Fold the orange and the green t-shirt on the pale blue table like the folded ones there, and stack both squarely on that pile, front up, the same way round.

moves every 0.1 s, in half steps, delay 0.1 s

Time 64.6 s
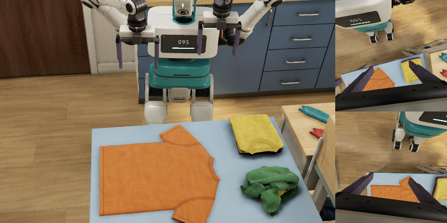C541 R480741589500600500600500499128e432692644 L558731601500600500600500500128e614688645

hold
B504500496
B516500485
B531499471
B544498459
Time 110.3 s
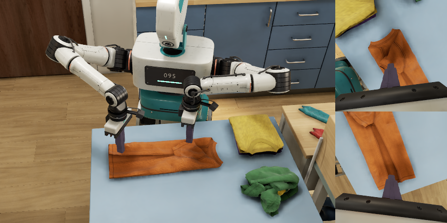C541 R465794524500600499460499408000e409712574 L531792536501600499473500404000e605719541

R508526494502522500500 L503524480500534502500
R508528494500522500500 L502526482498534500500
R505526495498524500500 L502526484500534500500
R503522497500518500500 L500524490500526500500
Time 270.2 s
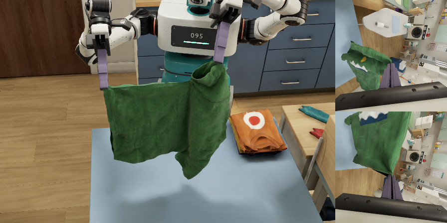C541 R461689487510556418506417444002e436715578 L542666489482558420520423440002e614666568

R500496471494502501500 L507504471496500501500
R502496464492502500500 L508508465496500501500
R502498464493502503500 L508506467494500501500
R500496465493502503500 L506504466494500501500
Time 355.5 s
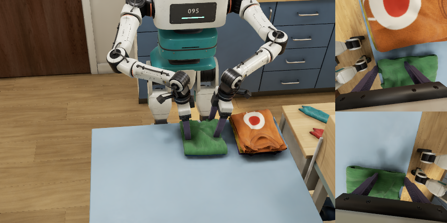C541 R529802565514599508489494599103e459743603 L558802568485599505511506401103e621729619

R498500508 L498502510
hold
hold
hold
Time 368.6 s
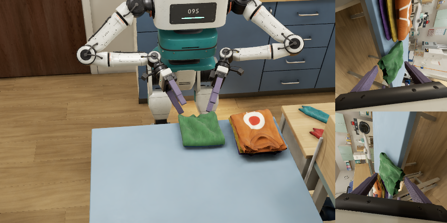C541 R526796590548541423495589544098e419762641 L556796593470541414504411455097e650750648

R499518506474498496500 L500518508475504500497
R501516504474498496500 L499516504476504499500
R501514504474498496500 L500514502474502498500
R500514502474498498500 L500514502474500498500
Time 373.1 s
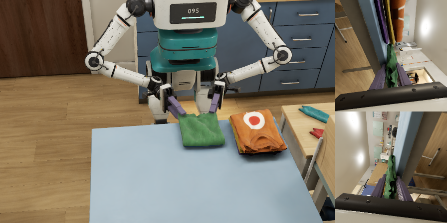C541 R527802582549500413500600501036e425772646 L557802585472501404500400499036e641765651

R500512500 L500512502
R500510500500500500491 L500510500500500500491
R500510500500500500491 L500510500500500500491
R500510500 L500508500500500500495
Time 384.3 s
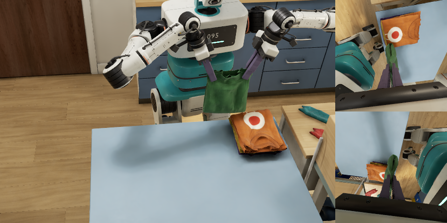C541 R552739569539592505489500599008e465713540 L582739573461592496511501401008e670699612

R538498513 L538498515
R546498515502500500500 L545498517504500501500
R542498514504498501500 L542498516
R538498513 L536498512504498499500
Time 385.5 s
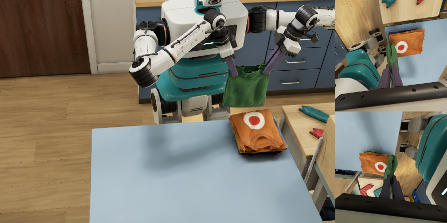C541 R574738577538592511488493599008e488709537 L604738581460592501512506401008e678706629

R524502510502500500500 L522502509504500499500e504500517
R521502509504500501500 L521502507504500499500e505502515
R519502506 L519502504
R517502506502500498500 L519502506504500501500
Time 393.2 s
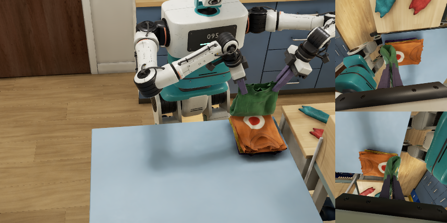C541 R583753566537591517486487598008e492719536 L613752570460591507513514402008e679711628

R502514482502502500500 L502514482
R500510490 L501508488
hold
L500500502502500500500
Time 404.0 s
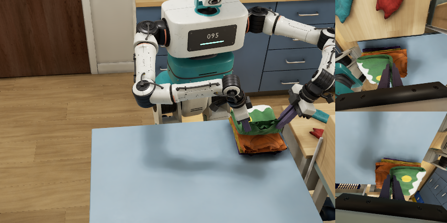C541 R587778541537591518487486598008e489733538 L616778545459591508512514402008e671719609

L500500500
hold
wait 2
R501498496500502500505 L501500496500500500510
R500498492500502500512 L502500492500500500512
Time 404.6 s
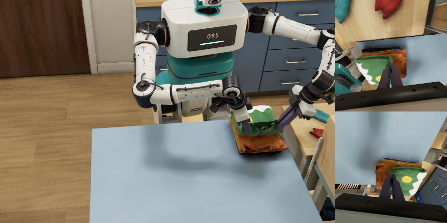C541 R587778540537591518487486598008e489733538 L616778544460591508512514402008e671719609

R500500490 L500500492
R502500492500500498510 L500500492500500500522
R502500492 L500500490
R500500490500500500510 L502500490500500500510
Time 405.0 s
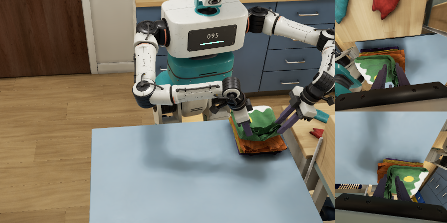C541 R587778538538591518488486598030e489733538 L617778542460591508512514402030e670719607

R500500490 L502500492
R502498492500500500510 L500498492500500500510
R502500492 L500498492
R502500492 L500498490
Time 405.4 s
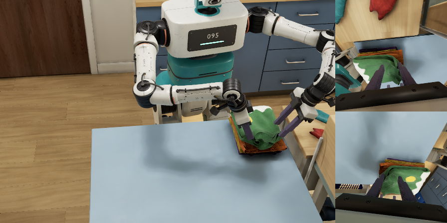C541 R587778536538591518488486598050e490733538 L617778540459591508512514402050e669719606

R500498492498500502500 L502498490498500500500
R500494490496500501500 L502496492496500499500
R502494490494500499500 L502494492496500499500
R502494492 L502494492496500499500
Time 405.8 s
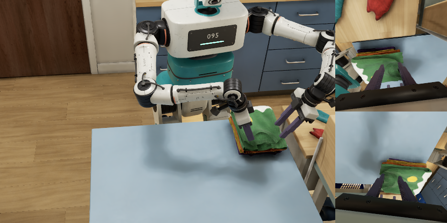C541 R588777534537591516488488599049e490732538 L617777538460591506512512402050e669719605

R499496494498500500500 L499498494
hold
R500500500 L500500500
hold
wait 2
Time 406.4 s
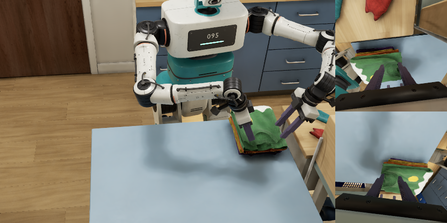C541 R588777533538592515488489599049e490731538 L617777537460592505512511401050e669719605

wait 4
R495486503498500502503 L501486506498500500503
R488470506495500503505 L503470513497500497505
R484462507493500503500 L505462515495500495500
R484464509495498503508 L502464517495500495506
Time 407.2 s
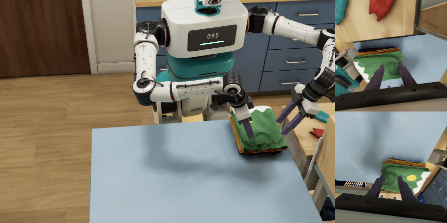C541 R586772534536592512488492599049e490729537 L618773539462592503513509401055e670718606

R481466510495498503500 L502466519497500497500e510478519
R479466512495500503500 L502466519497500497503
R477464511495500503500 L502464519497500497500
R476466513497500503504e486474499 L503464521497502495500
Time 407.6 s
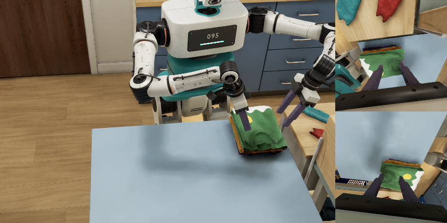C541 R582765536535593509488496599057e487725537 L618765543464593500513505401060e672713611

R474468515497500505500e486470499 L503466521497502495500
R472468516497500505500 L501466523499500494504
R469468518498500508500 L501464523500500492500
R467466519498500508504 L502462525500500492500
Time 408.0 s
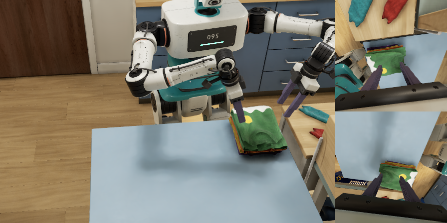C541 R576757540531595506488498599061e484719537 L619757548469595498513503401064e673711614

R463468520498500508500 L502466527499500494500
R460470522498498508500 L502464527499500494504
R460470524498498508500 L502464529502500492500
R457468527498500508504 L500464529500502492500e502478511
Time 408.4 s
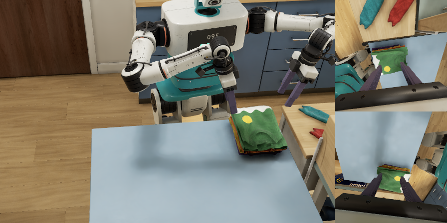C541 R567750544526597504487499599065e481714537 L619749554474597498513501401068e674707616

R454468529498500508500 L500464529499502494500e501476513
R455474527498500508500e474472506 L502466529499500494500
R472484516e480478506 L502480519
L501494506500500498503
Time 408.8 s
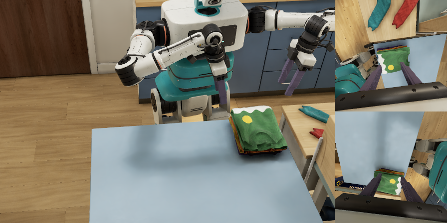C541 R558744550521598502488501599069e476709538 L619741560479598497512499401068e674702619

hold
hold
hold
hold
hold
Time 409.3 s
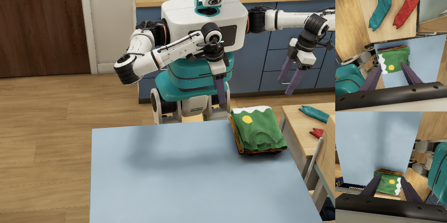C541 R557744550521598503488500599069e475708538 L619741560480598497512500401071e674702619

B499500500
B492500500
B479500500
B464500500
B452500501
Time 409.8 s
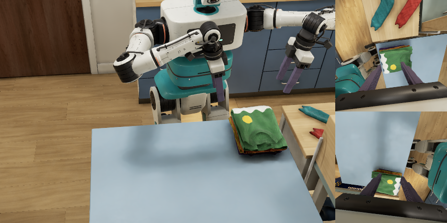C541 R556744555520598503488499599069e474708542 L618742566479598498512500401071e673702623

B445500501
B443500500
B446500500
B453500501
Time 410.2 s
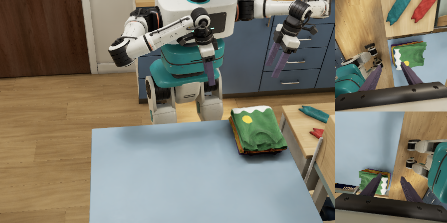C541 R549744579521598503487500599069e468708564 L611741589480598497512500401071e667702645

B465500501
B479500500
hold
hold
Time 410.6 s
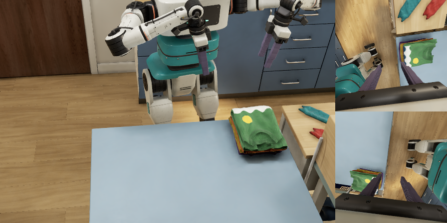C541 R545744593521598502487500599069e463708580 L607741603480598497513499401071e662702662

hold
hold
hold
hold
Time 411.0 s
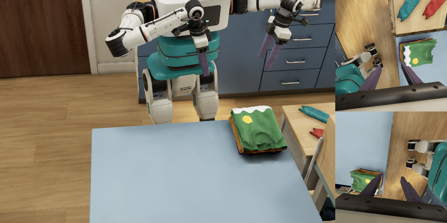C541 R546744591521598503487500599069e464708579 L607741602480598497513500401071e662702661

hold
hold
hold
hold
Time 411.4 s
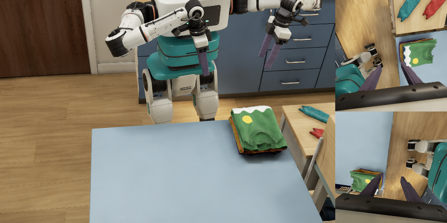C541 R546744592521598503487500599069e464708580 L607741602480598497513500401071e662702661

hold
hold
hold
hold
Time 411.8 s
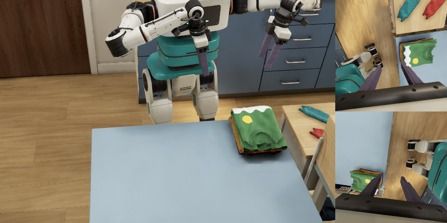C541 R546744592521598503487500599069e464708580 L607741602480598497513500401071e662702661

done
